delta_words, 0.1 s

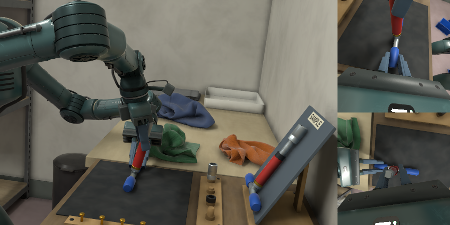R -33 319 1002, 23 96 15, 29 8 -95, 28. L -47 401 1072, -6 67 -74, -100 0 8, 23. Base. Camera 420, 2 23 97, 100 -10 0

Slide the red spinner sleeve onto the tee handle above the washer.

R right 14 up 9 away 4 tipaway 0 open 19 L right 0 tipaway 0 close 23 B500500500
